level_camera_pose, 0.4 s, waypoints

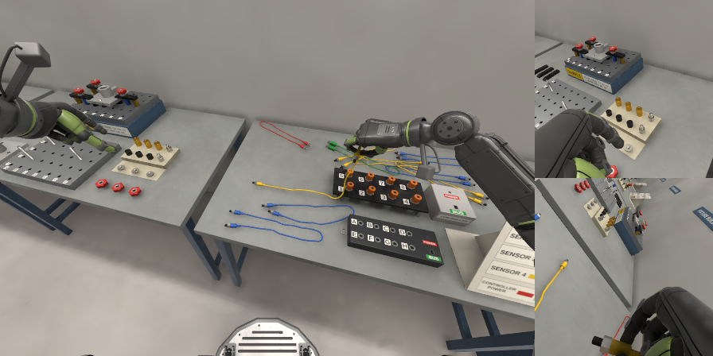R 259 393 454, -6 89 46, -92 -22 31, 1, tips 18 34 106, 19 57 108, 7 45 63, -10 43 56, -21 42 51. L -362 282 370, 36 88 30, 64 0 -77, 48, tips 15 -4 124, 15 -90 125, 7 -44 75, -10 -40 66, -21 -39 59. Base. Head 0 48. Camera 619, 0 75 67, 100 0 0
R565598364494589546408478531001t500500500i500500500m500500500r500500500l500500500 L409571342536588530564500423048t500500500i500500500m500500500r500500500l500500500 B500500500 E500500

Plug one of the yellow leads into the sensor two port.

R578600363494567574401485505000t502514492i502486492l500500499 L409570342536588530564500423048l501500500
